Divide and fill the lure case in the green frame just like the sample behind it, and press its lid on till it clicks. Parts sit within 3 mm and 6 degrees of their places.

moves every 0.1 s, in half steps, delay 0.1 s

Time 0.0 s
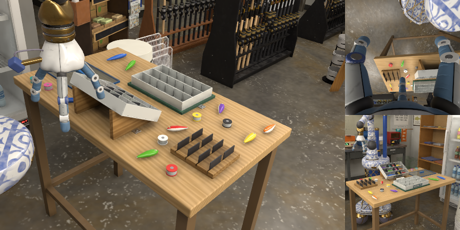C532 R449592411500600500480500598142t500418647i571541647m429541647e371505412

hold
B502500504
B506500513
B511500527
B517500540
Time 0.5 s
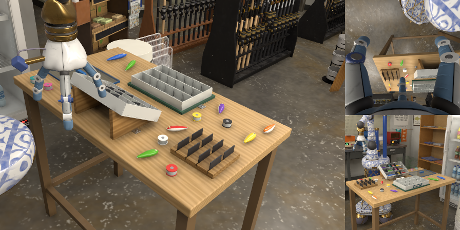C532 R451591415500600500477500597142t500418647i571541647m429541647e373505412

B522500552
B526500562
B529500569
B531501574
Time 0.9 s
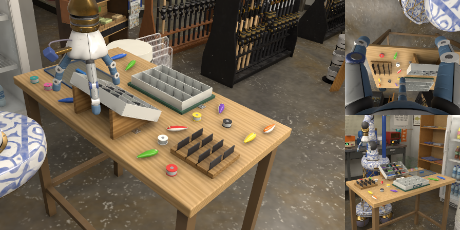C532 R461591436500600500457500590142t500418647i571541647m429541647e384505417

B532501577
B533501577
B531501574
B529501568
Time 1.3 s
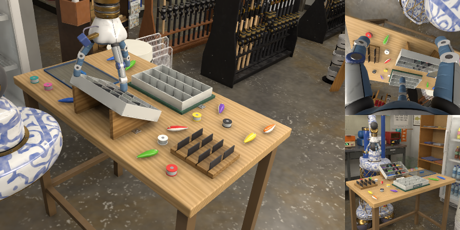C532 R467592462500600499438500579142t500418647i571541647m429541647e396505426

B525501560
B521500550
B516500539
B511500526
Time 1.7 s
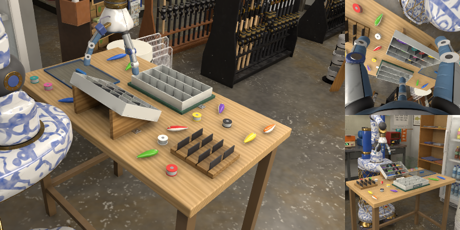C532 R467592478500600499428500569142t500418647i571541647m429541647e403505434

B505500512
hold
hold
R506488513500522500500 B500500500
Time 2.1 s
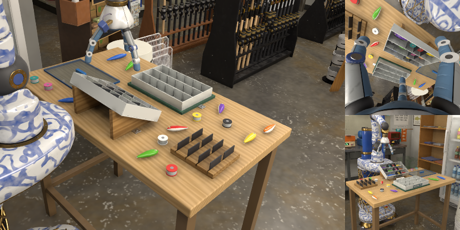C532 R467591480500600500428500570142t500418647i571541647m429541647e403505435

R514478530500546500500
R520482543500566500500
R523492550500580500500
R523498552500586500500
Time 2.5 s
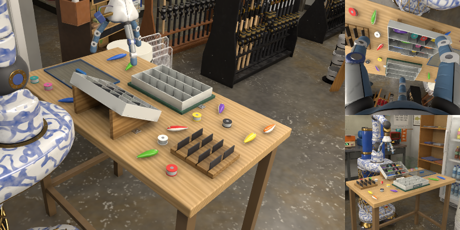C532 R472588489500600499472501596142t500418647i571541647m429541647e407505442

R521500549502588500500
R520500543502588500500
R521500541500588500500
R519500541500588500500
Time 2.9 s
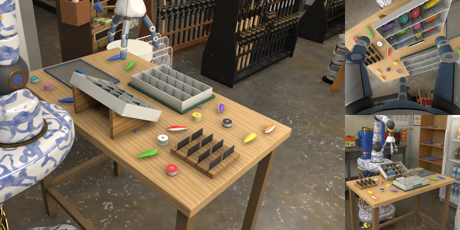C532 R475588498499600499528501596142t500418647i571541647m429541647e413506451

R519500541502588498500
R519500539502588498500
R517500537500586500500
R517500537500586500500
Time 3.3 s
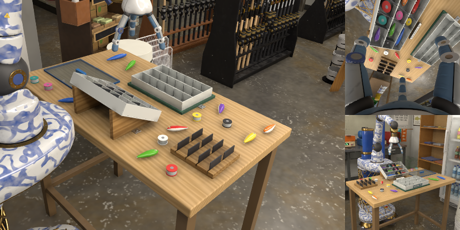C532 R480588507500600499585501553142t500418647i571541647m429541647e417508458

R517500537500588500500
R519500539502588500500
R519500541502588498500
R519500539500588498500
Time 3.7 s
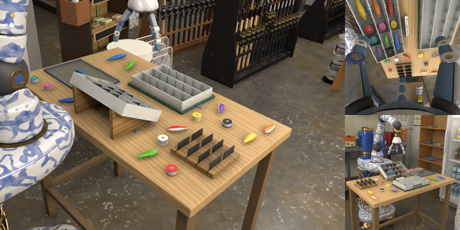C532 R483588514500600500600500499142t500418647i571541647m429541647e420510465

R519500539500588500500
R520500543500588500500e510520548
R522500545502588500500
R521500549502588500500
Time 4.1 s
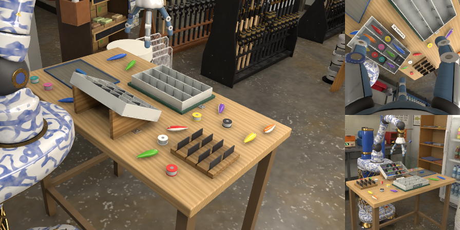C532 R488588525499600500573500432142t500418647i571541647m429541647e423515475

R525500550500586500500
R525500554500576500500
R521502549500562498500
R514502530500536498500
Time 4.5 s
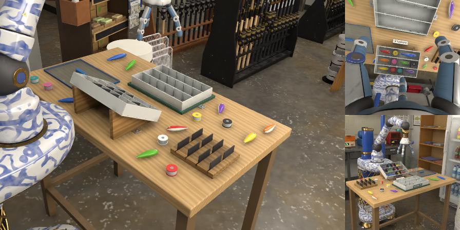C532 R493588534500600499534500406142t500418647i571541647m429541647e428522486

hold
R500498500502502500500
hold
R503500494t500503500i498499500m502499500
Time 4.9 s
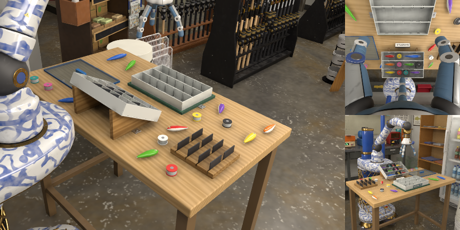C532 R494588536500600500528500404142t500418647i571541647m429541647e428523487

R513500476500498500500t500508500i493496500m507496500
R527500451500494498500t500512500i490494500m510494500
R540502427502490498500t500510500i491495500m509495500
R549506408502486498500t500508500i491495500m509495500
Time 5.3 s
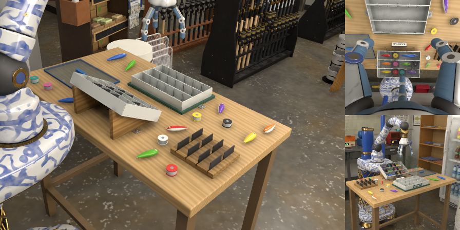C532 R499589526500600501532501405124t500430647i561535647m439535647e429520483

R557510397500484498500t500506500i491495500m509495500
R559514393500482498500t500505500i491495500m509495500
R559520393501478496500t500506500i491495500m509495500
R559526393503476496500t500507500i491495500m509495500
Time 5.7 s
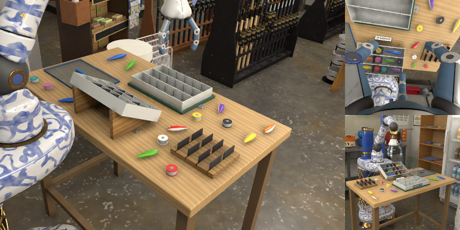C532 R511592504502600502545501411103t500438647i550529647m450529647e434518475

R557534397503478496500t500508500i491495500m509494500
R554546398501478496500t500508500i490494500m510494500
R551558406501476496500t500508500i490494500m510494500
R548570414501478496500t500508500i490494500m510494500
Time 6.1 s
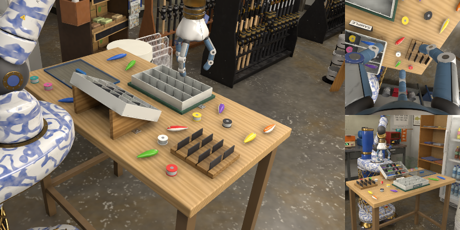C532 R524603480503600504561502421075t500449647i537522647m463521647e442520469

R543586425501480496500t500508500i489494500m511494500
R533596438501480496500t500510500i489494500m511494500
R522598457501484496500t500512499i489493499m511494499
R513592476501488496500t500513499i489493499m511493499
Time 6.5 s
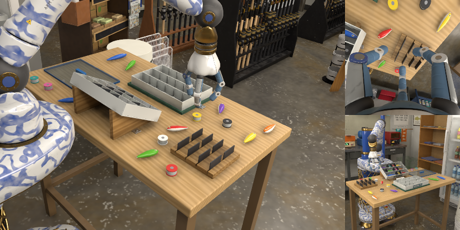C532 R530621469504600506570501429051t500460647i526515647m474515647e453525466

R506574489501492496500t500513500i495497500m505497500
R501554496t500512500i496498500m504498500
R500528500t500511500i497499500m503499500
Rt500507497i487493495m513493495
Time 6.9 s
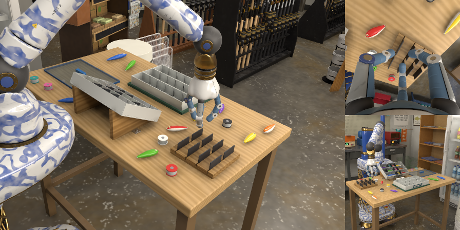C532 R530633468505600506573500431030t500476647i519511647m481511647e457529467

Rt500501500i498499500m502499500
Rt500503499i496498498m503498498
Rt500513496i488493493m512493493
Rt500501501i503502501m497502501
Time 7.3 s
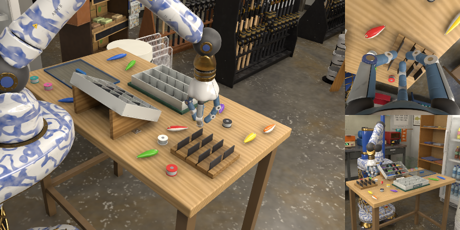C532 R530633468505600506573500431013t500483644i511507643m489507643e457529467

hold
R500498500
hold
Ri502501501m498501501
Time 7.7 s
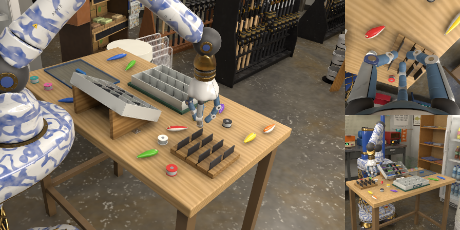C532 R530633468505600506573500431024t500480647i517510646m483510646e457529467

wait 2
R495522503500498500500t500505500i496498500m504498500
R493544505
R493548505500498500500t500505500i496497500m504497500
R494540503t500505500i496497500m504497500
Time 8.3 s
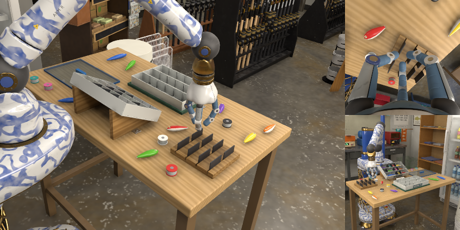C532 R530639469505600506573500432017t500484647i514509646m485509646e459531468

R496530501t500505500i496497500m504497500
R500520500t500505500i496498500m504497500
Rt500505500i495498500m504498500
Rt500501500i495497500m505497500
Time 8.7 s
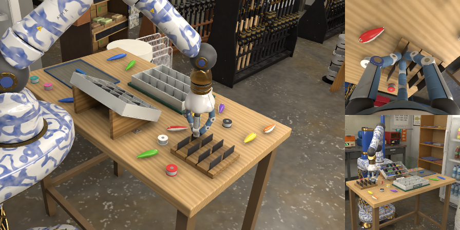C532 R529645469505600506574500432007t500489647i510506647m490506647e461533468

R500500500t500499500i500499500m505497500
Rm505496499
Rt500506497i496497497m503497497
R500496500t500510496i490494495m508495494
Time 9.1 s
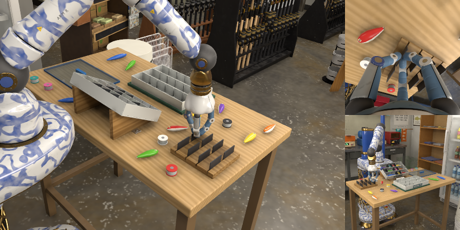C532 R529645469505600506574500432003t500489647i509505647m494504647e461533468

R500478500t500513493i485491491m513492490
R499454504t500512494
R495434522
R492428545m512492492
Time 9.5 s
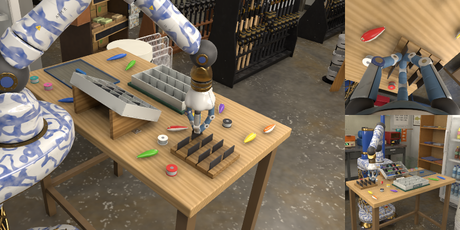C532 R529638470506600506574500432000t500491646i506504646m494504646e457530468

R485448581
R479476610
R477494626
R474500628e480518560
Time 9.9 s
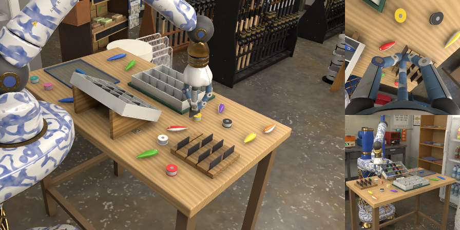C532 R525629492506600506574500432000t500491646i506504646m494504646e451528476

R476498628
R476500628500502500500
R477500626
R477500626
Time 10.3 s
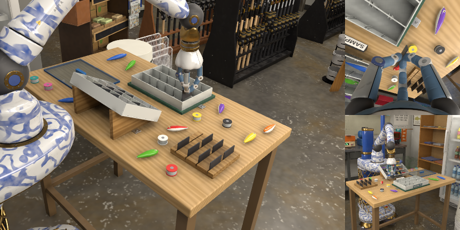C532 R520629519505600505573499432000t500491646i506504646m494504646e447534489

R477500626502500500500
R477500626
R477500626
R477500624502502500500
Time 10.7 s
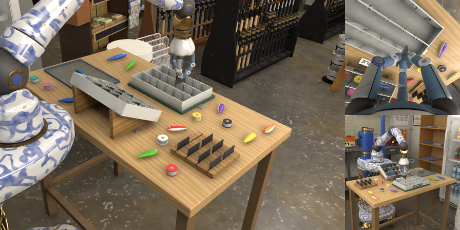C532 R516629543505600505573500431000t500491646i506504646m494504646e446545500

R478500616
R482504602
R488516571
R495526538
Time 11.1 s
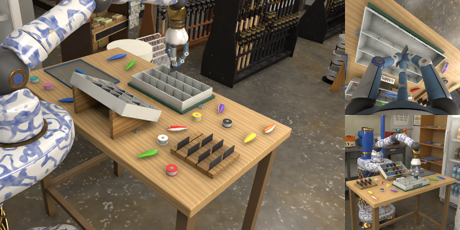C532 R511630566505600505572500431000t500491646i506504646m494504646e450563507

R498518516
R499506504
hold
hold
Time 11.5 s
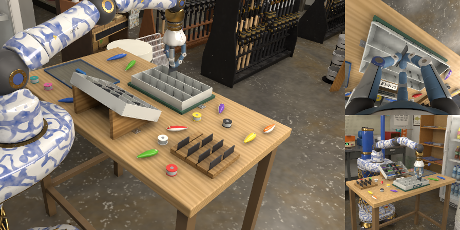C532 R511634569505600506572500431000t500491646i506504646m494504646e450565508

R504502501508498503500
R504506501512498504500
R502510498510500503500
R500512498
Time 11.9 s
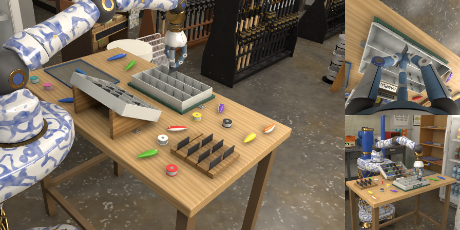C532 R511635569503599511573505432000t500491646i506504646m494504646e450562507

R500520498
R502524500
R500528500
R500530500
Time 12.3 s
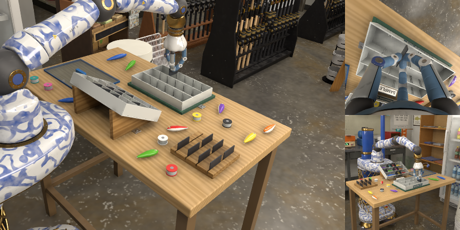C532 R511639569503599512573506431000t500491646i506504646m494504646e451564507

R500522500
R500516500
hold
hold
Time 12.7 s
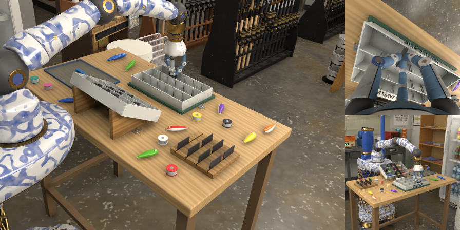C532 R511644569503599512573506432000t500491646i506504646m494504646e451565507

hold
R500500500
Rt500506496i493495495m506495495
Rt500496499i504501499m496501499
Rt500490500i511505500m489505500
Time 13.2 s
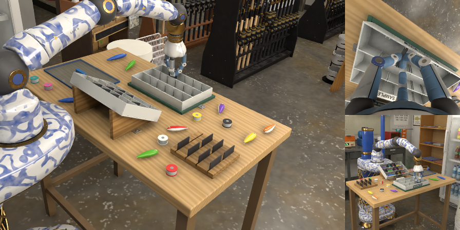C532 R511644569503599512573506431002t500489646i507505645m493505645e451565507

R500496498t500489500i511506501m489506501
R500488498t500492501i509505502
R500466498t500497500m494503501
R503446490
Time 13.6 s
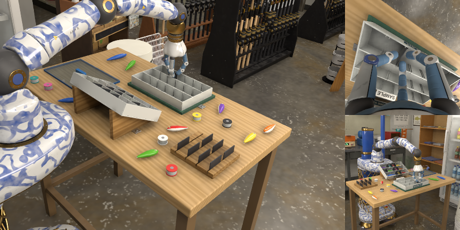C532 R511642569503599512573506431024t500479646i517510647m484510646e451564507

R510446453t500501500m499500500
R520458414498500500500
R528476387
R529492377496498499500
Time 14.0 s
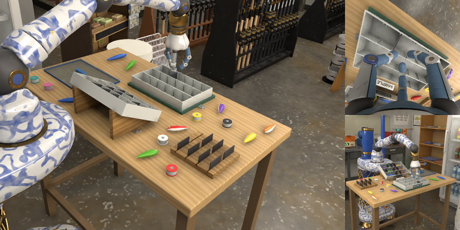C532 R515632553503599512573505431025t500480646i518510647m482510646e449549500

R529500375
R529498375
R531498375496500499500
R531500375e508470459
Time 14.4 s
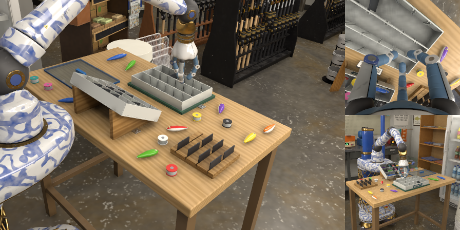C532 R521632530504599511573505432025t500480646i518510647m482510646e450538489

R531500375496500497500
R532500373496500497500
R530500373496498499500
R531500375496498499500
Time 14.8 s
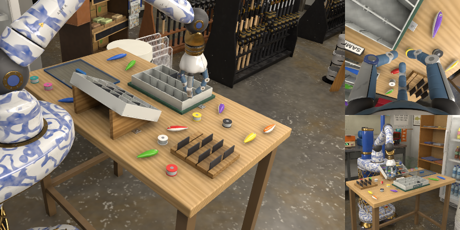C532 R528632500505600509574502433025t500480646i518510647m482510646e453533479

R531500375
R529498377496500499500
R528500385
R524502398
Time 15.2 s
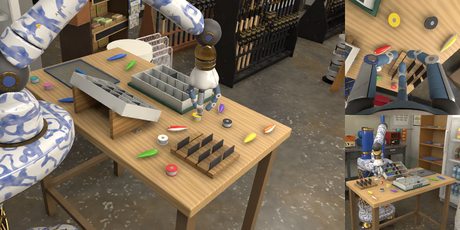C532 R534632474505600507574501433025t500480646i518510647m482510646e458531469

R518506426
R510508453
R505506478
hold
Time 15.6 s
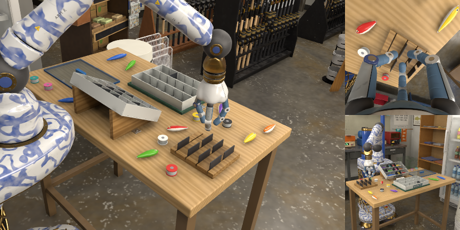C532 R537633462505600507574501433025t500480646i518510647m482510646e462532464

R500500500
hold
R500504500t500502500i497498499m502499500
R500524500t500505500i495497499m504498500
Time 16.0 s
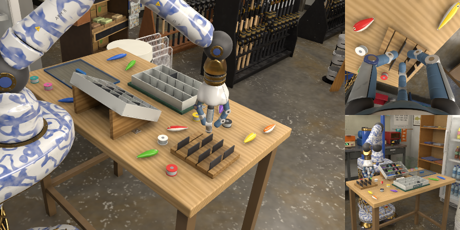C532 R537634462505600506574500433023t500481646i517510647m483510646e462533464

R500542500i495497500
R500546500t500505500i496498500m504498500
R500540500t500505500i496498500m504498500
R500530502t500505500i496497500m504498500
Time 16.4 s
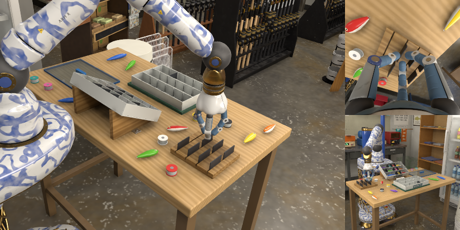C532 R537642462505600506574501433012t500487647i512507647m487508646e465536465

R500520502t500505500i496498500m504498500
Rt500505500i496497500m504498500
Rt500499500i500499500m504498500
Rt500499500i501500500m504497500
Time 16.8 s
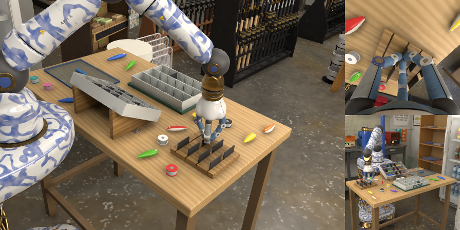C532 R537645462505600506574500433006t500489647i509506647m491506647e466537465

Rm505497499
Rm505497500
R500496500t500505498i494496497m505496497
R500478500t500510495i489493493m509494493
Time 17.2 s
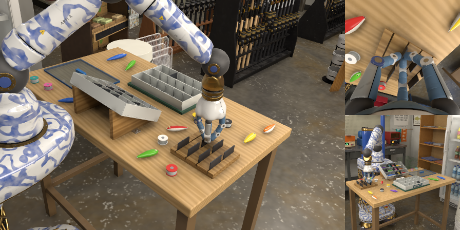C532 R537645462505600506574500433003t500489647i509505647m494504647e466537465

R500456502t500512493i485491491m512492490
R495434520t500511494i487492492
R492428545
R485448581
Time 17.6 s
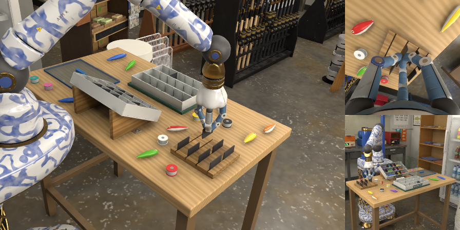C532 R535631469505600506574500433000t500491646i507504645m495504646e460532466

R481476608
R477494624500502500500
R476498628
R476500628
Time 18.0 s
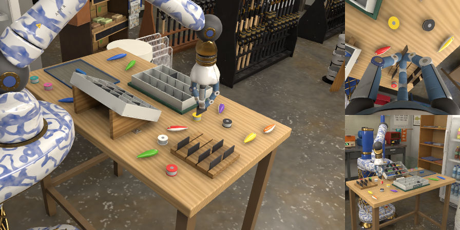C532 R531629491506600506573500432000t500491646i507504645m495504646e455532476

R477500626
R477500626
R477500626500502500500
R477500626
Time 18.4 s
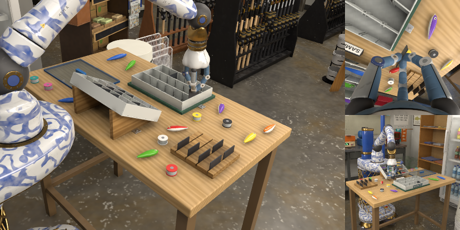C532 R527629519506600505573500432000t500491646i507504645m495504646e452538488

R477500626
R477500624502500500500
R479500624
R480502614
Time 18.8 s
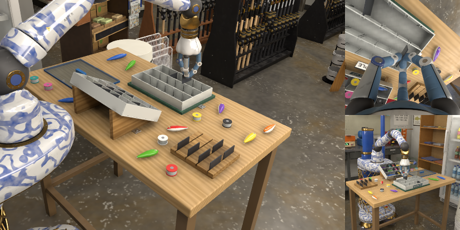C532 R521629549505600505573500431000t500491646i507504645m495504646e452550499

R482506601
R488516569
R495526540502500500500
R498518516
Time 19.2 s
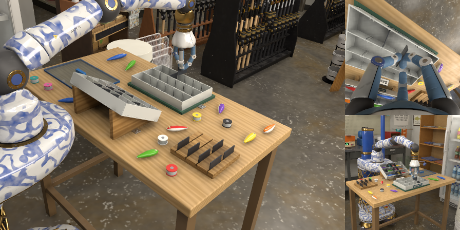C532 R519633561505600505573500431000t500491646i507504645m495504646e455565504

R499506504
hold
hold
R502502498505500505500
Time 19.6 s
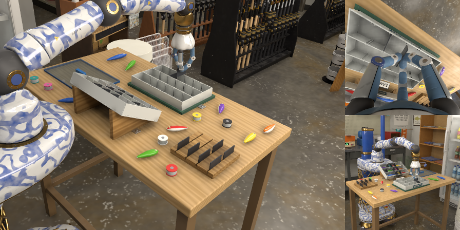C532 R519634562505600506573501431000t500491646i507504645m495504646e455565504

R504506499511500510500
R505510497
R502514500
R500518502
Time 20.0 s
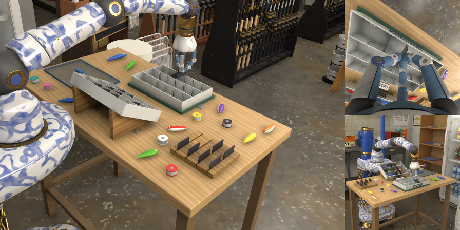C532 R519636562501599510573506432000t500491646i507504645m495504646e457565503

R500524500
R500528498
R502532500
R502528500
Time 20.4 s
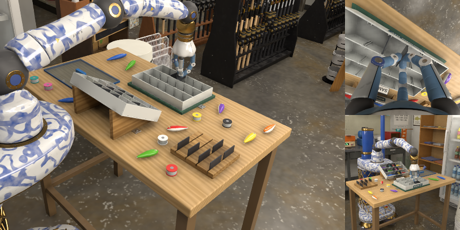C532 R519642562501599510573506431000t500491646i506504645m495504646e457567503

R500516500
hold
R500502500
hold
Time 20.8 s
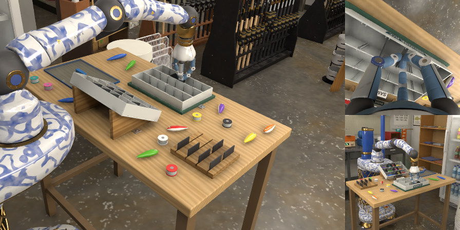C532 R519644562501599510573506431000t500491646i506504645m495504645e457568504

hold
R500500500t500508496i491494495m509494494
R500502500t500503498i497498498m503498498
Rt500499500i501500500m499500500
Rt500499500i501501500m499501500
